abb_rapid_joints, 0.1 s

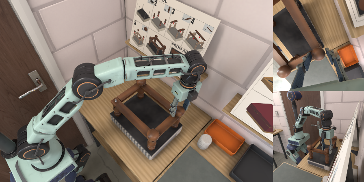R joints 20 42 -15 53 10 86 72, 576 -284 216, 0 0 -100, 97 -24 0, 59. Torso joints 287. Base. Camera 130 -486 924, 42 46 -79, 73 -68 -1
MoveAbsJ [20.4,42.0,-14.9,53.0,9.8,86.0,71.6], vmax, fine, tool0;
g_MoveTo 58.7;
Set_torso [286.6];
Set_base [0.0,0.0,0.0];

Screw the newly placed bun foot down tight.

MoveAbsJ [23.2,42.0,-9.5,52.2,6.8,86.5,45.1], vmax, fine, tool0;
Set_base [-0.1,-0.1,0.0];
